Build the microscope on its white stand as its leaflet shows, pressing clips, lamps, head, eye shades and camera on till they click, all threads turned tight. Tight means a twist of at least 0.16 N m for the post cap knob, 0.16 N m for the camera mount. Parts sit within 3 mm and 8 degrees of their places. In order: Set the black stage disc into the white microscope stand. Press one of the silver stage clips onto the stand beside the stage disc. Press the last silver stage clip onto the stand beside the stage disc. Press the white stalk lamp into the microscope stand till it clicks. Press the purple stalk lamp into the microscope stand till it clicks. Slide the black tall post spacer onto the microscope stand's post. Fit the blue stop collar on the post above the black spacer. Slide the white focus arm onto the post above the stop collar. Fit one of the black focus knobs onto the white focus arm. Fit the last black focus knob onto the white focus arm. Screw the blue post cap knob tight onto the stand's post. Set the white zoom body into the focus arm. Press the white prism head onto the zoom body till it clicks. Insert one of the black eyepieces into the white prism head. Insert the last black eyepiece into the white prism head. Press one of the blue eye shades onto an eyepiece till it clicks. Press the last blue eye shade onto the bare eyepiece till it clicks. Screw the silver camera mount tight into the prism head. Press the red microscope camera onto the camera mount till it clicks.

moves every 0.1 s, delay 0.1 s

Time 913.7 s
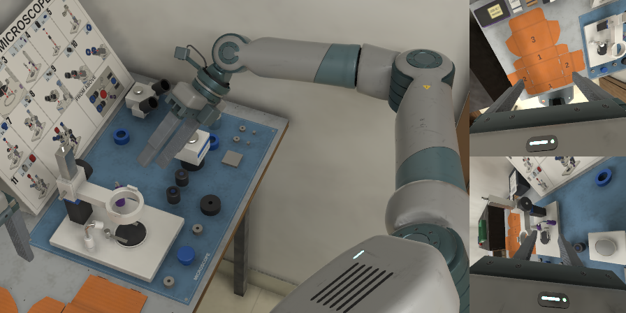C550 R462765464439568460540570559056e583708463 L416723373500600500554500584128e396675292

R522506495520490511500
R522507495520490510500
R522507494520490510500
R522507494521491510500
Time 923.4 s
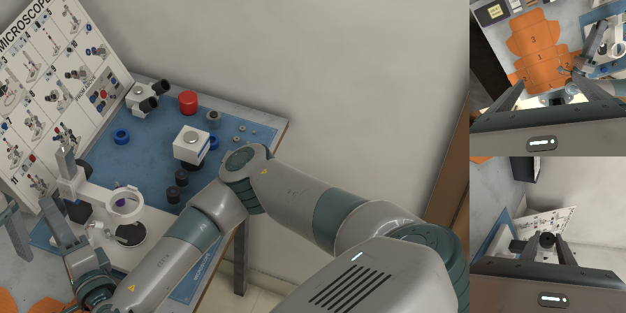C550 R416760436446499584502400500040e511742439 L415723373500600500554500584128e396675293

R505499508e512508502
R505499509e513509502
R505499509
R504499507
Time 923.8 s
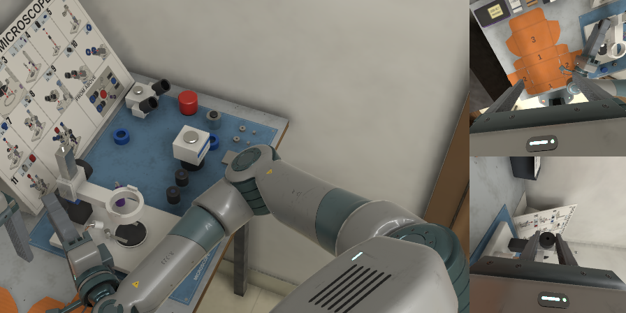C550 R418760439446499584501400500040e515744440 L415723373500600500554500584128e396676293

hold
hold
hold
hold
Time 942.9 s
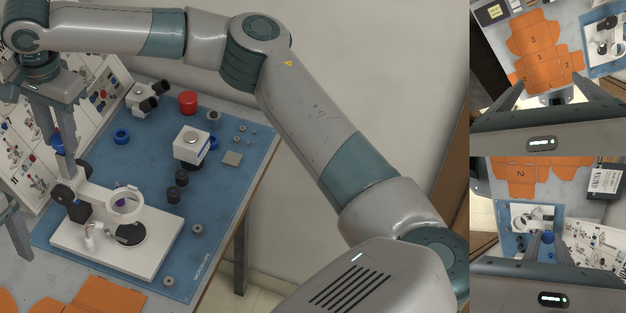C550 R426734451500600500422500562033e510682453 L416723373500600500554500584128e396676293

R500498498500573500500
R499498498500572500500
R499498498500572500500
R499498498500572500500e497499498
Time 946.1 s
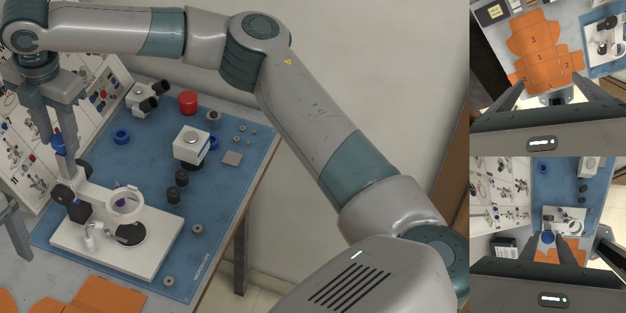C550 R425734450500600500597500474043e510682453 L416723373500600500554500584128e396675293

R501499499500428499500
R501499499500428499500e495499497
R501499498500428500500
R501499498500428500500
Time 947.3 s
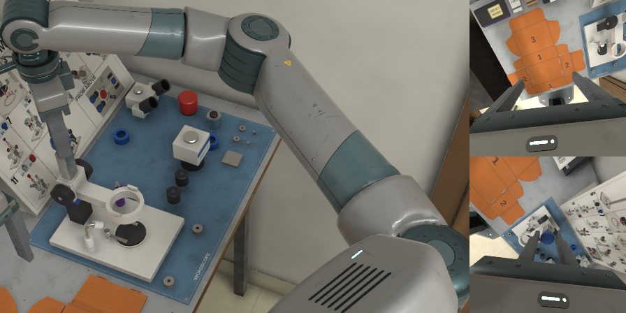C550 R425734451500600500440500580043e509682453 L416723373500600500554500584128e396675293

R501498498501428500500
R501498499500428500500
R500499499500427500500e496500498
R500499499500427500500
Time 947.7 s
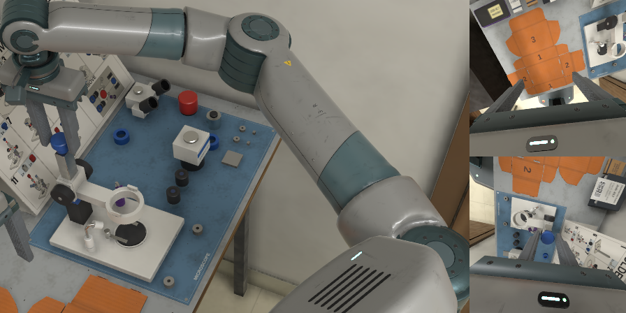C550 R425734450500600500401500511043e509682453 L416723373500600500554500584128e396675293

R500499499500427500500
R501498498500428500500
R501499498500428500500e496499498
R501499498500428500500
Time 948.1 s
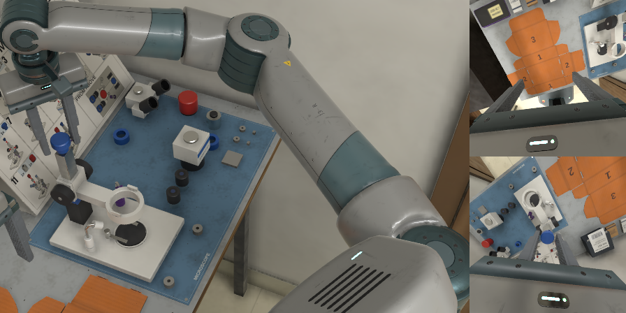C550 R425734450500600500425500434043e509682453 L415723373500600500554500584128e396676293

R501499499500428500500
R501498499500440500500
R501499499500462500500
R501499499500482500500
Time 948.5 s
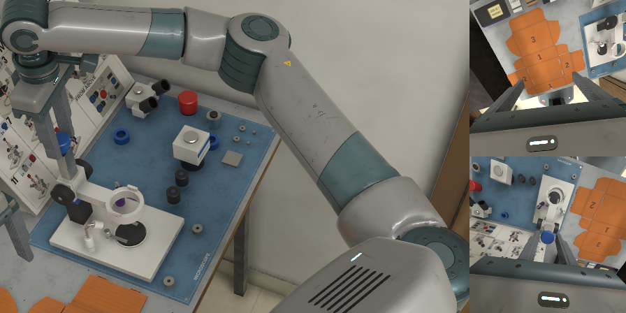C550 R425734450500600500485500401043e509682453 L415723373500600500554500584128e396676293

hold
R500499499500499500484
hold
hold
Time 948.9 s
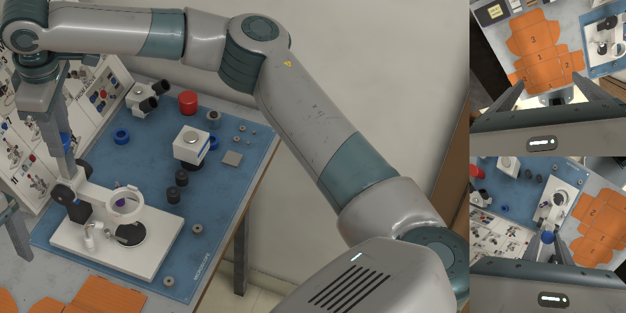C550 R425734451500600500490500401032e509682453 L416723373500600500554500584128e396676293

hold
R500499498500512500500
R501499498500534500493e498498499
R501499498501555500504
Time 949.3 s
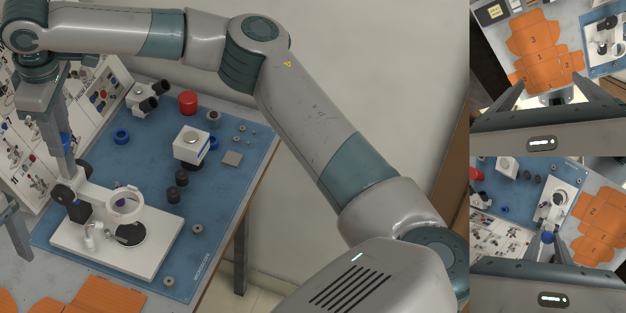C550 R425734451500600500477500403032e509682453 L416723373500600500554500584128e396676293

R501499498501567500500
R501499498500571500500
R500499498500572500500e495500497
R500499498500572500500
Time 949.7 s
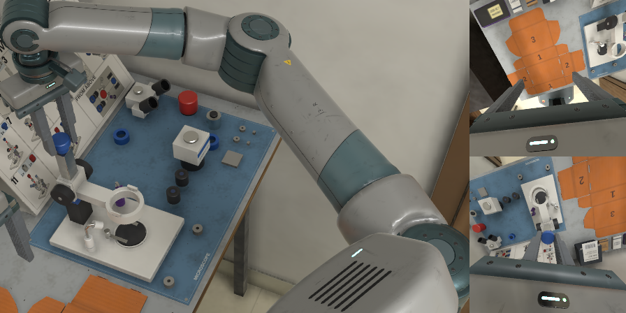C550 R425734451500600500415500447032e509682453 L416723373500600500554500584128e396675293

R500499498501572500500
R500498498501572500500
R500498498500572500500e495500498
R500498498500573500500
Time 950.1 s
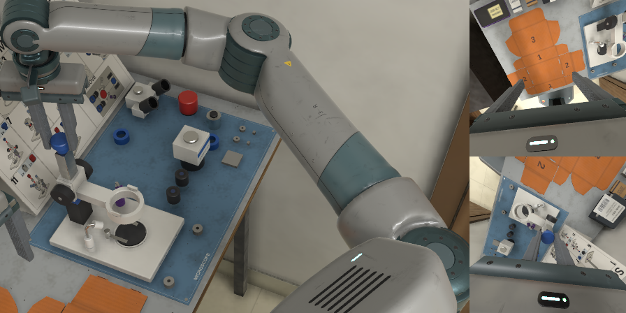C550 R425734451500600500403500525032e509682453 L416723373500600500554500584128e396676293

R500498498501573500500
R500498498501573500500e497499498
R500498498500572500500
R500498498500572500500
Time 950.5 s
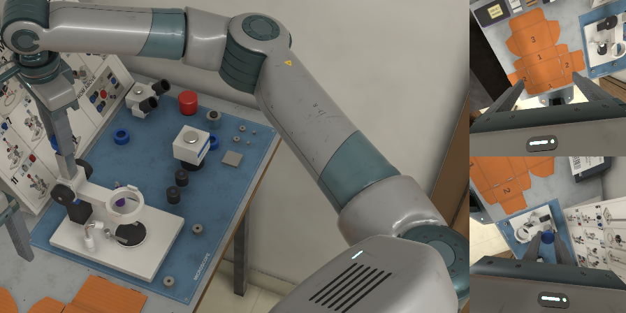C550 R425734451500600500453500588032e510682453 L416723373500600500554500584128e396675293

R500498498500572500500
R500498498500573500500e497499498
R500498498500573500500
R500498498500573500500
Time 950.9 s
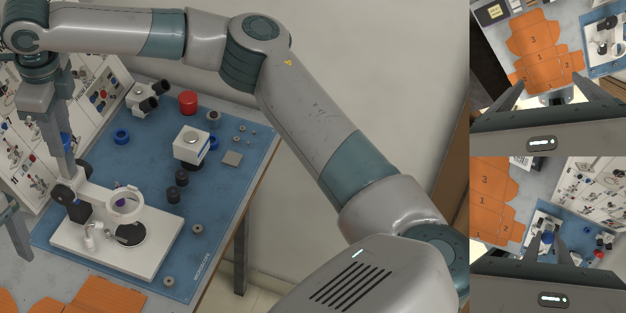C550 R425734450500600500533500594032e510682453 L416723373500600500554500584128e396675293

R500498498500572500500
R500498499500572500500e495498497
R500498499500572500500
R500498499501573500500
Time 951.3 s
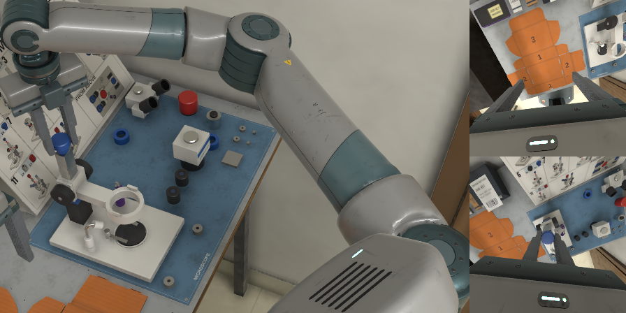C550 R425734450500600500592500540032e510682453 L416723373500600500554500584128e396676293

R500498499501573500500
R500498499500573500500
R500498499500572500500e496499498
R500498499501572500500
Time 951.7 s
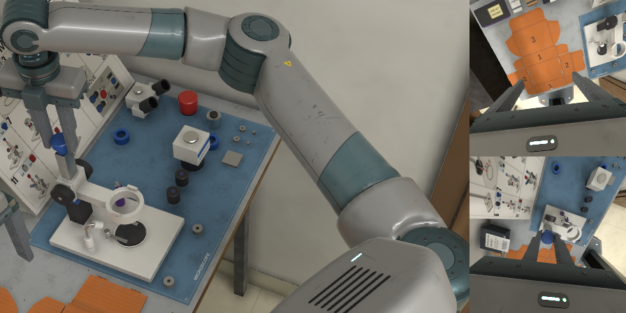C550 R425734450500600500591500459032e509682453 L416723373500600500554500584128e396676293

R500498499501572500500
R500498499501560500500
R500498499500539500500
hold
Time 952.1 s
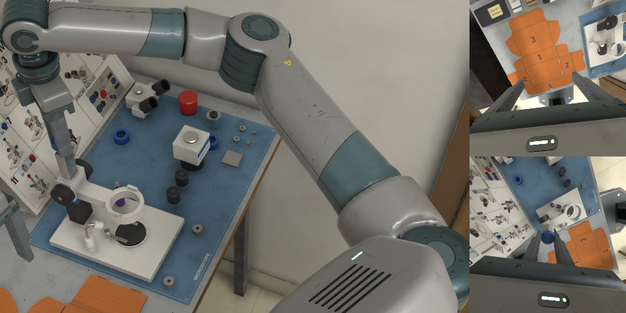C550 R425734450500600500544500410032e509682453 L416723373500600500554500584128e396676293

hold
hold
hold
R500498498500500500511
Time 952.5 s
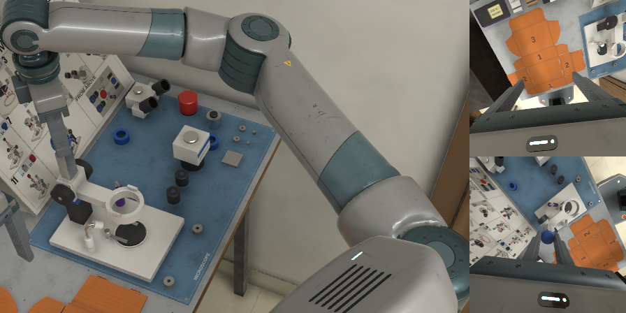C550 R425734450500600500539500408032e509682453 L416723373500600500554500584128e396676293

hold
R501498498
hold
R502499499501495500500
R501499499501476500500
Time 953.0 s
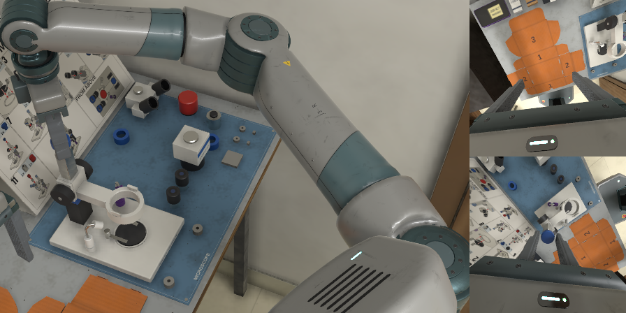C550 R425734450500600500539500408043e509682453 L415723373500600500554500584128e396676293

R501499499500455500500e496497498
R500499499500438500500
R500498499500431500500
R501498499500428500500
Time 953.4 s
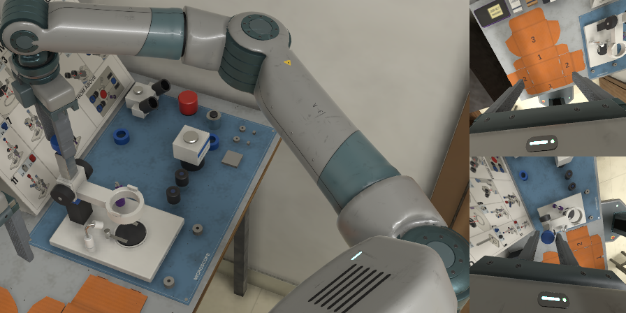C550 R425734450500600500578500438043e509682453 L415723373500600500554500584128e396676293

R501498499500428500500
R501499498500428500500e495499498
R501499498500428500500
R501499498500428499500
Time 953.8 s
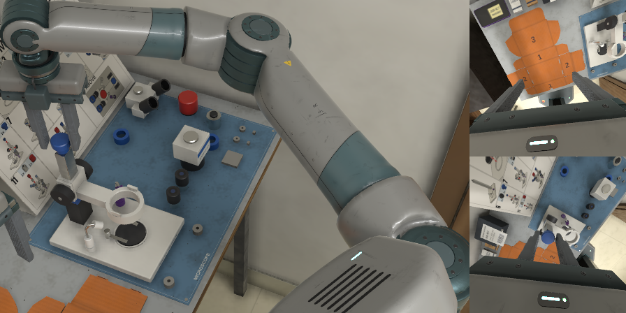C550 R425734450500600500599500514043e510682453 L415723373500600500554500584128e396676293

R501498499500427500500
R500499499500427500500e497500498
R500499499500427500500
R501499499501428500500
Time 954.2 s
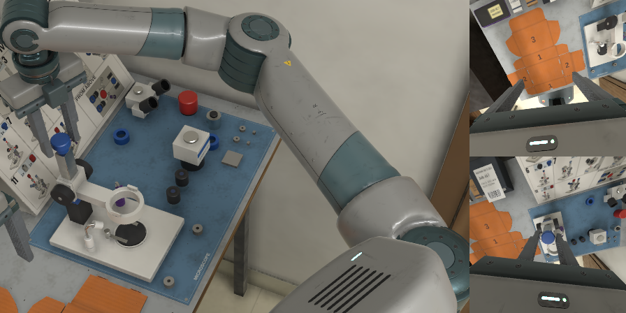C550 R425734450500600500556500583043e509682453 L415723373500600500554500584128e396675293

R501499499501428500500
R501499498500428500500
R501499498500428500500e495499498
R501499498500428500500
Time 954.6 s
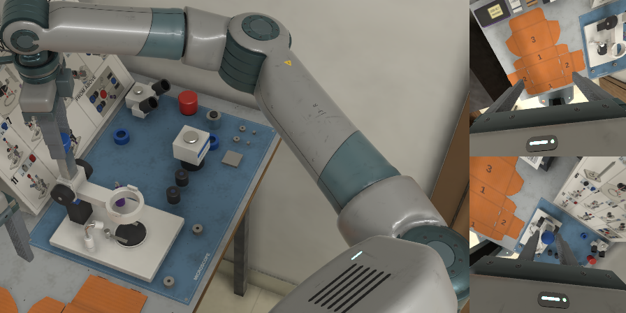C550 R425734450500600500478500597043e509682453 L416723373500600500554500584128e396675293

R501499499500427500500
R501498499500427500500
R500498499500428500500e497500498
R500499499501428500500
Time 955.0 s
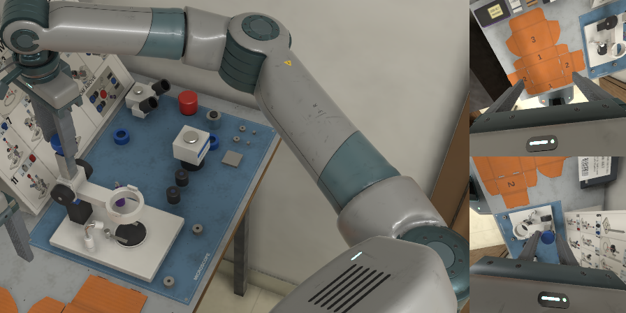C550 R425734450500600500413500549043e509682453 L416723373500600500554500584128e396675293

R500499499501428500500
R501500498500427500500
R501499498500427500500e496499498
R501499499500428500500
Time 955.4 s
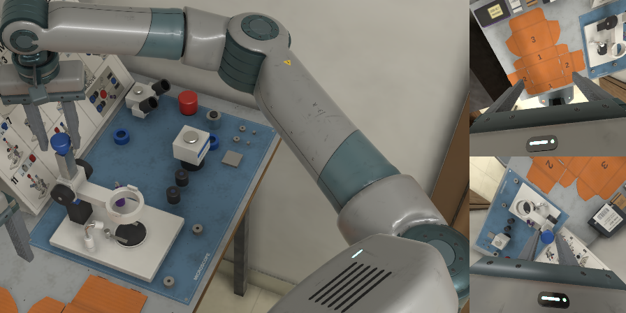C550 R425734450500600500405500470043e509682453 L416723373500600500554500584128e396675293

R501498499500428500500
R501498499500428500500
R500498499500431500500
R500499498500450500500
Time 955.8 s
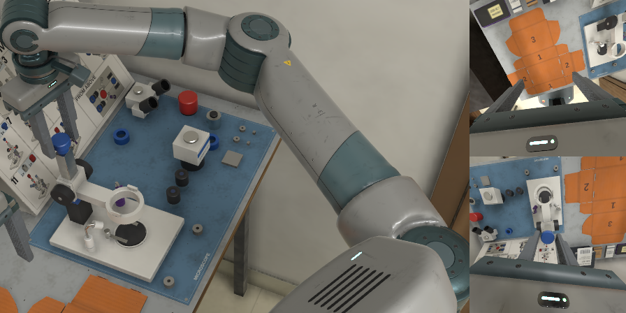C550 R425734450500600500457500410043e509682453 L416723373500600500554500584128e396676293

hold
R501499498500490500500
R501499499500498500483
hold
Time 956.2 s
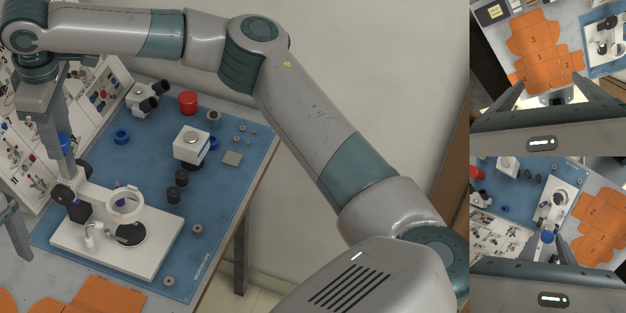C550 R425734450500600500490500401043e509683453 L415723373500600500554500584128e396676293

R501499499500500500500
hold
R501499498500504500500e496496498
R501499498500523500493
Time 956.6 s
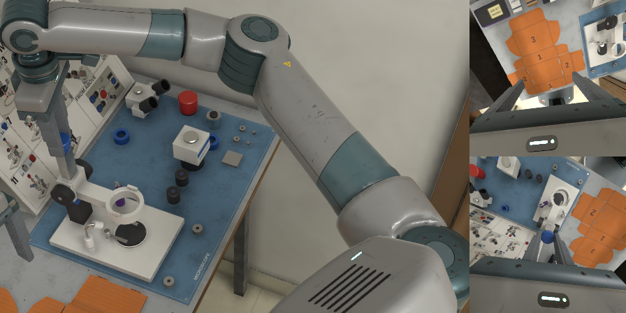C550 R425734451500600500489500401032e509682453 L416723373500600500554500584128e396676293

R501499498500545500504
R501499498500562500500
R501499498500570500500
R501499498500572500500e495500498
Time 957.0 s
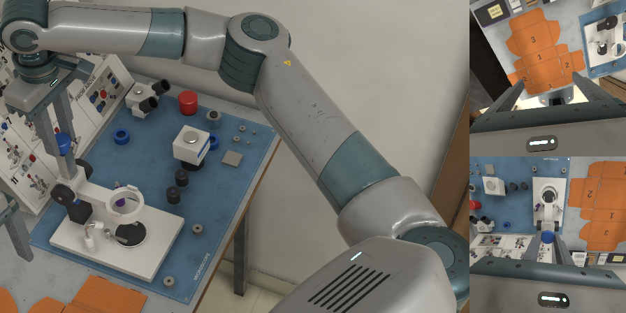C550 R425734451500600500436500423033e509682453 L415723373500600500554500584128e396676293

R501499498500573500500
R501499498500572500500
R500499498500572500500
R500499498500572500500e497500498
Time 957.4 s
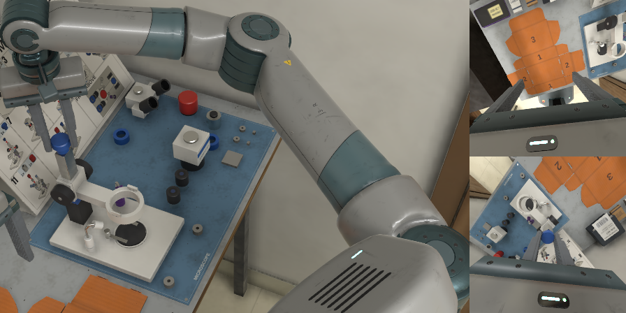C550 R425734451500600500400500495033e509682453 L416723373500600500554500584128e396675293

R500499498501573500500
R500499498501573500500
R500499498501573500500
R500499498500572500500e497499498
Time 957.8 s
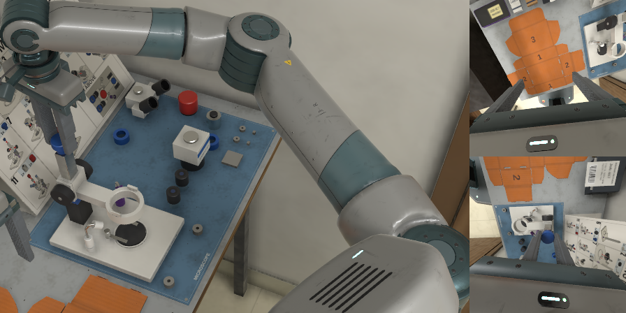C550 R426734451500600500429500570033e509682453 L416723373500600500554500584128e396675293

R500498498500572500500
R499498498501572500500
R499498498501573500500
R499498498501573500500e495500497
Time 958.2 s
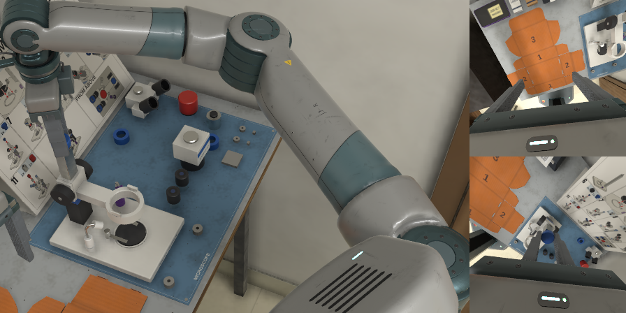C550 R426734450501600500503500600033e509682453 L416723373500600500554500584128e396675293

R499498498501573501500
R499498499501572500500
R499498499501572500500e498499498
R499498499501572500500
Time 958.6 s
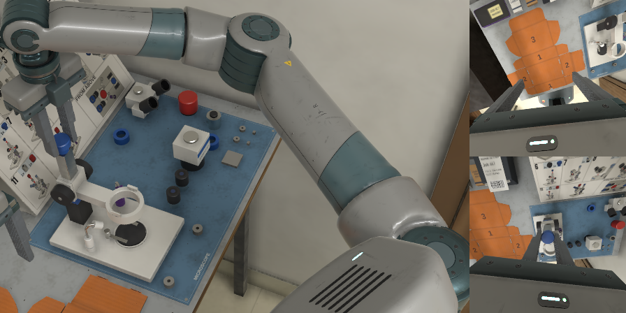C550 R426734450500600499575500566033e509682453 L416723373500600500554500584128e396676293

R500498499501573500500
R500498499501573500500
R500498499501573500500e497499498
R500498499501572500500
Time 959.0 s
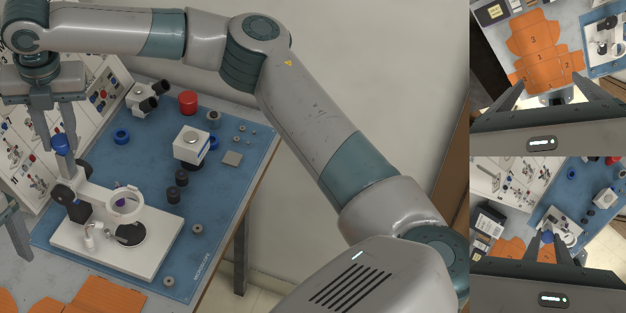C550 R425734450500600500599500489033e510682453 L415723373500600500554500584128e396675293

R500498499501572500500
R500498499500572500500e497499498
R500498499500569500500
R500498499500550500500
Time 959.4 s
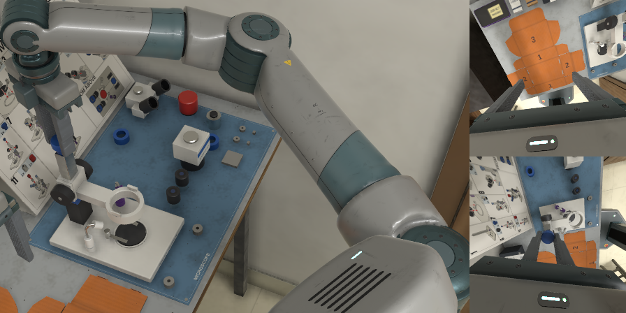C550 R425734450500600500560500420033e510682453 L415723373500600500554500584128e396675293

hold
hold
R501498499500503500500
hold
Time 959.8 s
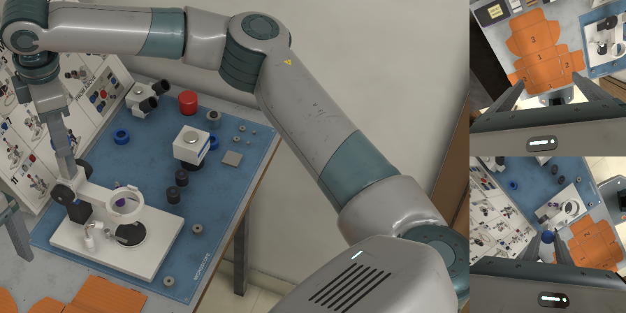C550 R425734450500600500540500408033e509682453 L416723373500600500554500584128e396675293

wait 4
R501497499
hold
hold
R502497499500500500511
hold
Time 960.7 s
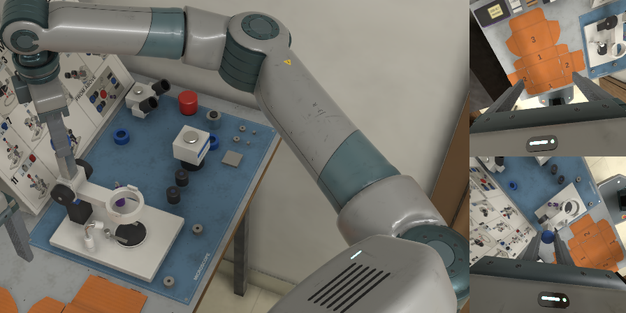C550 R425734451500600500539500408044e510682453 L415723373500600500554500584128e396675293

hold
hold
R500500498501488500500
R500500498501466500500
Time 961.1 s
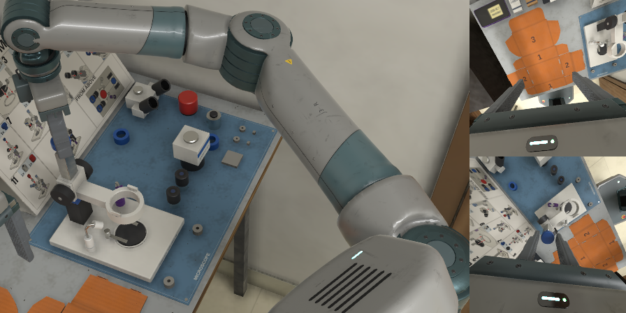C550 R426734451500600500541500409044e510682453 L415723373500600500554500584128e396675293

R500499498500445500500
R501499499500433500500e495499498
R501499499500429499500
R501499499500428500500
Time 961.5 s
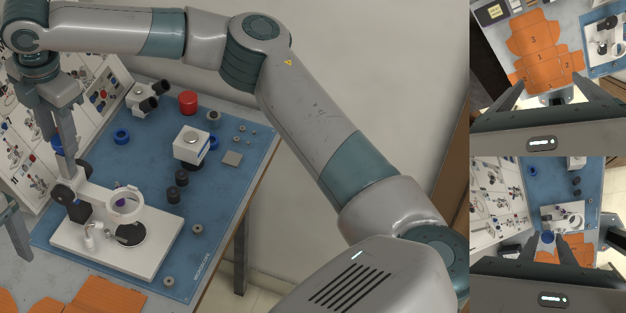C550 R425734451500600500589500455044e510682453 L416723373500600500554500584128e396676293

R501498498500428500500
R501498498500428500500e495499498
R501499499500428500500
R501499499500428500500
